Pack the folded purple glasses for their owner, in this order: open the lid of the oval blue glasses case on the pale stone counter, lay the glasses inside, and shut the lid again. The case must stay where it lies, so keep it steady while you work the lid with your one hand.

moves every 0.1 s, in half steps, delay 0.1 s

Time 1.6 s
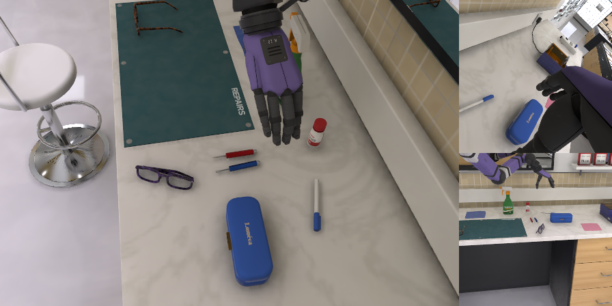C554 R527617361505600498532496405093t515490622i521603619m504605623r487605619l472601598e465589434

hold
B505500500
B518500500
B533500500
B540500500
B535500500
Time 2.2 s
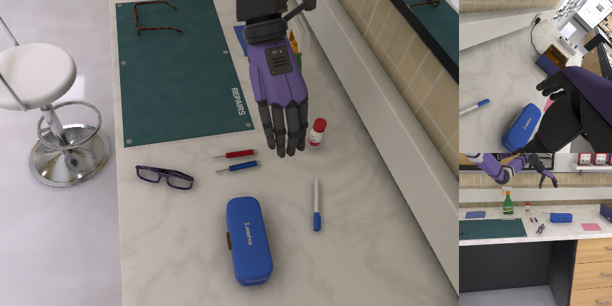C554 R529617350505600497532496405093t515490622i521603619m504605623r487605619l472601598e467589424

B520500500
hold
hold
hold
hold
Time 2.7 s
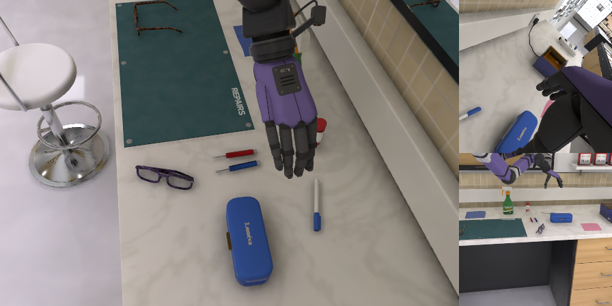C554 R530617345505600498532496405093t515490622i521603619m504605623r487605619l472601598e468589419

hold
hold
R491506478489490508500t500505500i500496501m500495500r500495500l500497502
R480512453479478517500
R472520434470466526500t500505500i500497501m500495500r500496500l500497502
R473524430465456528500t500503500m500496500r500497500l500497501
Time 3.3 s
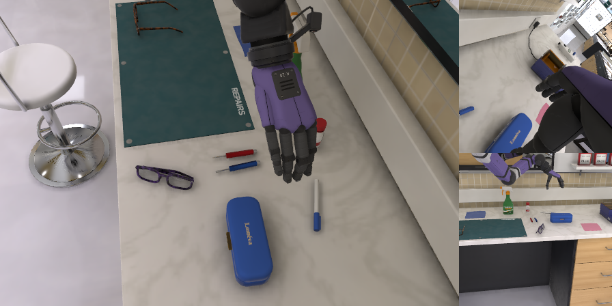C554 R527618339498599489542491410091t515495622i521600620m504601623r488601620l472599600e464592418

R475532435462452529500t500502500
R476540447462450529500i500497501
R483546465463446527500t500505500i500499500m500499500
R484558483466444526500t500501500i500498501l500503499
R483572508471442524500l500501500
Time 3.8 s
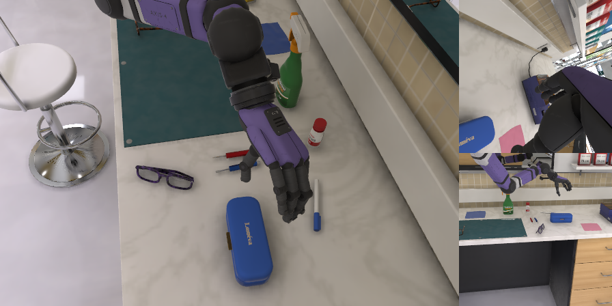C554 R521627325486588455578482441084t515499622i521598621m504597623r488598620l472596601e448604419

R486582529475440521500
R484590552479438517500t500499500l500498501
R482594571482440514500
R481584577489448510500
R483570574492456507500
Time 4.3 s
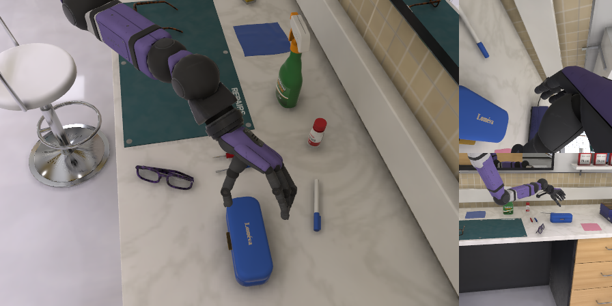C554 R518645332498576435598489485084t515498622i521597621m504597623r488598620l471597601e433613426

R486550558496468503500
R490536544499478502500
R496518522500488500500
hold
hold
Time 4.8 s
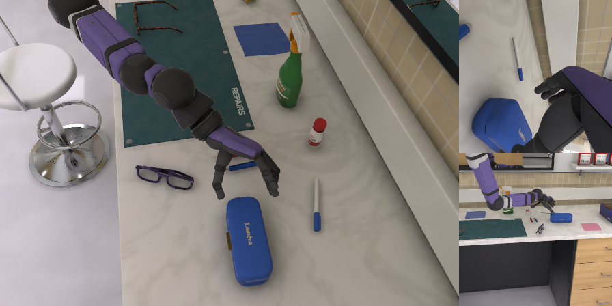C554 R516657346513574434599493511084t515498622i521597621m504597623r488598620l471596601e424617432

hold
hold
R502514487t500503500i500498500m500499500r500498500l501499500
R504530473t500508501i500496501m500498500
R504542460t500502500i500499500m500499500
R504544460500498500500t500498500i500501500
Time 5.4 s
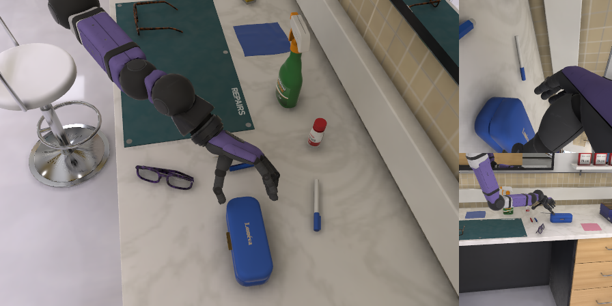C554 R516661342513574434599493511078t515502623i521594622m504596623r488596620l472595601e426616428

R503536466
R502526477
R501514489
hold
hold
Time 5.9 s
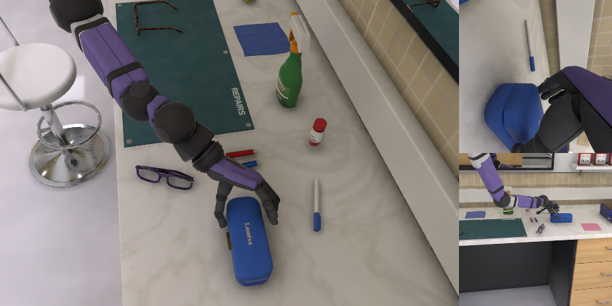C554 R517668336513574434599493512082t515499622i521596621m504596623r488596620l472595601e429614423

Rt500503500i500496501m500496500r500497500l499504499
Ri500495501m500495500r500496500l499503499
R500500500t500504500i500495501m500495500
Rt500503500i500496501m500495500r500496500l500498501
Rt500503500i500492501m500495500r500496500
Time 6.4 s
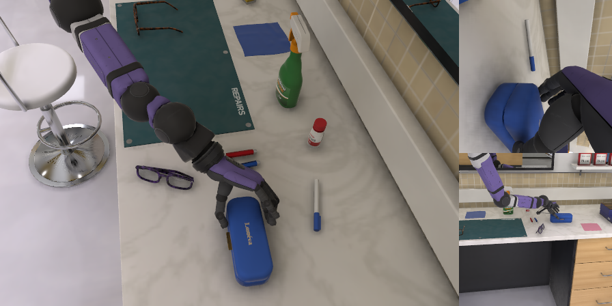C554 R517668336513574434599493512072t515503622i521590623m504590623r488592620l471598600e429614423

Rt500503500m500495500r500496500
Rt500498500i500501500m500495500r500496500l500499501
Ri500502500m500495500r500496500
Rm500495500r500496500l500498501
Rt500504500i500499500m500499500r500494500l501494502
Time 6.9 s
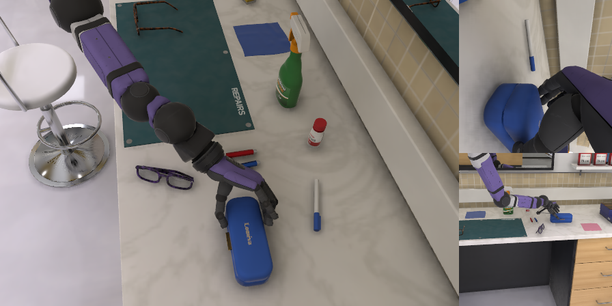C554 R517668336513574434599493512070t515501622i521588623m504584623r488586620l471596602e429614423

Rt501511500i500496501m500499500l501487504
Rt501516499i500493500m500497499
Rt501516499i500493500m500495499
Rt500516499i499491500m500492499r500498500l500496501
Rm500490499l500497501
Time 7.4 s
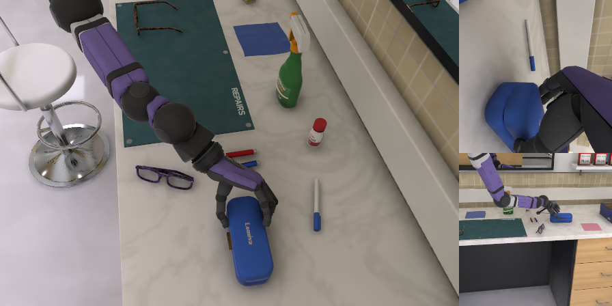C554 R517668336513574434599493512065t515506622i521585623m504585623r488581620l472583606e429614423

hold
hold
hold
R500504500
R500508500
R500508500500500504500
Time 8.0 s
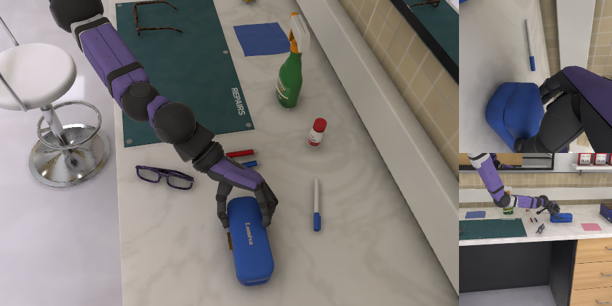C554 R517668336513574434599493512064t514506623i520585623m504585623r488579620l472580607e429614423

R500508500500500509500
R500504500499500517500
R502502501497500525500
R504498500494500532500
R504496500495500535500
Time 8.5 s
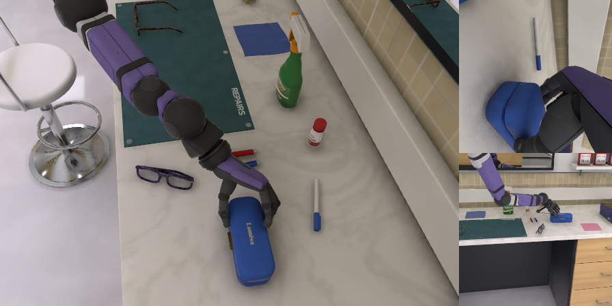C554 R517668336504574432599506512064t515506623i520585623m503585623r488579620l472580607e431613423

R506496501496500536500
R506498501496500536500
R508498502495500535500t498514498i501492501
R507498503494502537500
R508498502494502537500
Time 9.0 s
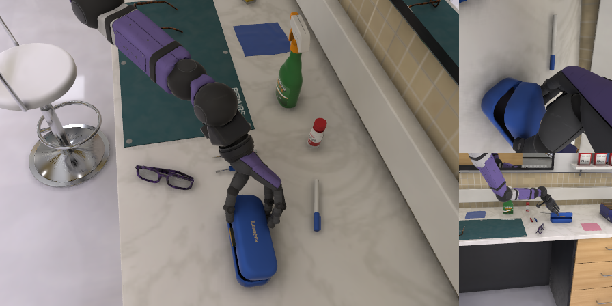C554 R519666336481567429592537511064t516506623i521586623m503584623r488579620l472580607e443608422

R510498502495500535500
R507500503497500530500
R505500503497500525500
R504498502497500521500t497515498m501492499
R503496504497500516500t498512498i500493500m501494499
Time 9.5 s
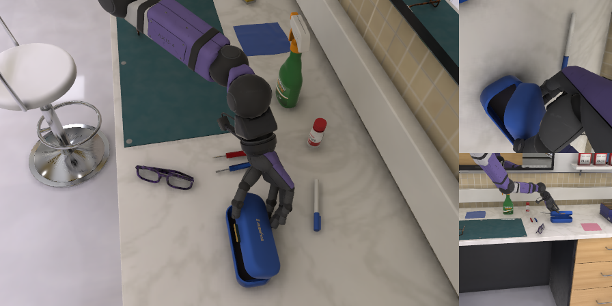C554 R520665336467559426582557509064t515506623i521586623m504584623r488579620l472580607e455601420

Rt500504500i500498500m500498500
R502498501500500504500t501499500i500501500m499500500r500501500l500501500
Rt501497500i500502500m500501500r500503500l500503500
R501498498t500497500i500503500m500503500r500504500l500504499
Rt500496499i500503499m500504500r500505500l501504499
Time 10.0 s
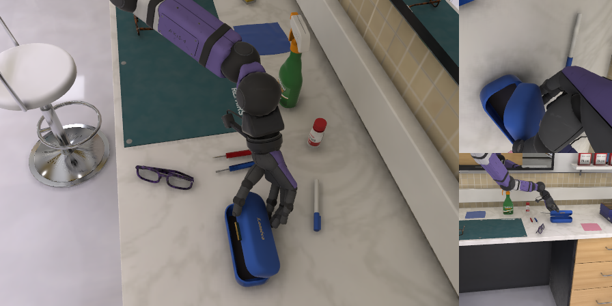C554 R520664336464556426578562508069t515503623i521588623m504586623r488581620l472582606e459597419

Rt500494499i500509498m500509500r500513500l501509497
Rt500496499r500512500l500513495
Rt500499500i500504499l499510496
Rt500501500i500499500l499504498
Rt500502500
